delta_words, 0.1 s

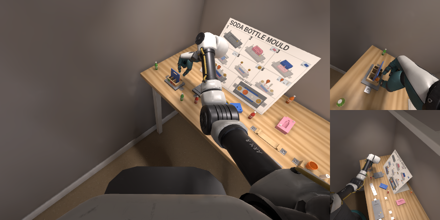R 90 523 584, -20 98 -7, -64 -8 77, 7, tips 15 31 125, 15 63 126, 6 44 74, -10 40 66, -21 39 60. Base. Camera 615, 0 84 55, 100 0 0

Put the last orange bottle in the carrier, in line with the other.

R right 27 up 15 near 21 tipaway 2 ccw 2 tipright 2 open 1t500499500i500501500m500500500r500500500l500500500 B500500500
